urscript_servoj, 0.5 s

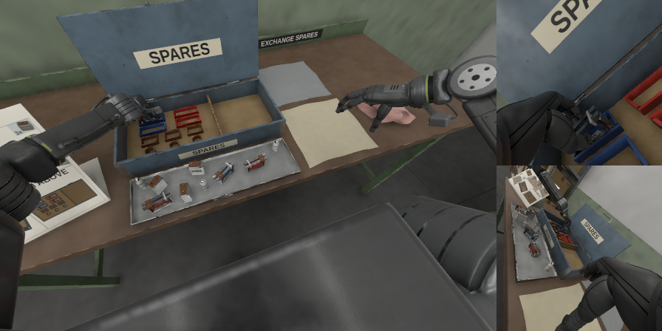R joints 131 119 -116 120 106 -67 -35, 362 -414 192, 17 13 -98, 77 60 21, 81, tips 13 -10 103, 18 89 104, 3 90 105, -11 90 102, -24 88 86. L joints 78 25 -97 63 33 -42 72, 733 146 62, 29 0 -96, -96 -3 -29, 21, tips 13 -22 104, 19 -55 106, 5 -56 105, -9 -36 47, -18 -35 43. Torso joints 689. Base. Head -20 58. Camera 118 -24 544, 50 -18 -85, -34 -94 0
servoj([2.2840, 2.0709, -2.0206, 2.0881, 1.8568, -1.1746, -0.6133]) # right
rq_move(0) # right
set_thumb([0.013, -0.010, 0.103]) # right
set_index([0.018, 0.089, 0.104]) # right
set_middle([0.003, 0.090, 0.105]) # right
set_ring([-0.011, 0.090, 0.102]) # right
set_little([-0.024, 0.088, 0.086]) # right
servoj([1.3615, 0.4341, -1.6921, 1.1038, 0.5733, -0.7266, 1.2554]) # left
rq_move(188) # left
set_thumb([0.013, -0.022, 0.104]) # left
set_index([0.019, -0.055, 0.106]) # left
set_middle([0.005, -0.056, 0.105]) # left
set_ring([-0.009, -0.036, 0.047]) # left
set_little([-0.018, -0.035, 0.043]) # left
set_torso([0.689])
set_base([0.000, 0.000, 0.0000])
set_head([-0.3465, 1.0131])

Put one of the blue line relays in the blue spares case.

servoj([1.3714, 0.4378, -1.6937, 1.1171, 0.5767, -0.7446, 1.2453]) # left
rq_move(235) # left
set_thumb([0.016, -0.040, 0.099]) # left
set_index([0.019, -0.045, 0.103]) # left
set_middle([0.005, -0.049, 0.102]) # left
set_ring([-0.009, -0.035, 0.047]) # left
set_base([0.000, 0.000, 0.0005])
